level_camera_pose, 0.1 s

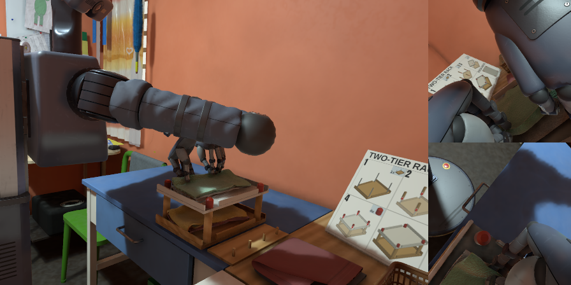R -73 290 924, 31 90 -31, -64 44 63, 1, tips 16 31 125, 21 47 125, 5 47 125, -13 48 122, -28 50 109. L 17 280 1007, 30 90 -30, -64 43 64, 0, tips 15 -33 124, 21 -49 125, 3 -46 125, -12 -48 122, -28 -49 109. Base. Camera 432, 1 18 98, 100 -7 0
R482572481531590469436544563001t500500500i500500500m500500500r500500500l500500500 L504570502530590470436543564000t500500500i500500500m500500500r500500500l500500500 B500500500

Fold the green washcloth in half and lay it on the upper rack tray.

R482572481530591470436542564005t499501499i499510500m499516500r500514500l500515500 L504570502530591471436542564005t500502500i499492499m500484501r500485501l500484500
